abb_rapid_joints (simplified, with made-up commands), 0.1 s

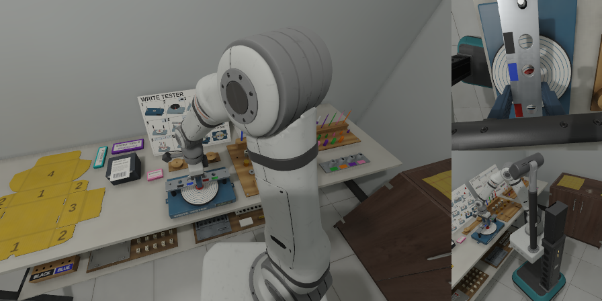R joints -38 19 123 2 42 111, 382 255 964, -6 -2 -100, 96 27 -7, 42. Torso joints 514. Base. Camera 2 150 1544, 68 0 -74, 0 -100 0
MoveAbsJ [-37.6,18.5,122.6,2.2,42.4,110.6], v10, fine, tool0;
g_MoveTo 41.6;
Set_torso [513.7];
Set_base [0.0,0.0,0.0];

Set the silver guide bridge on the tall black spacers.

MoveAbsJ [-38.1,17.8,124.7,0.3,37.8,112.5], v100, fine, tool0;
g_MoveTo 31.6;
Set_base [-0.2,0.0,0.0];
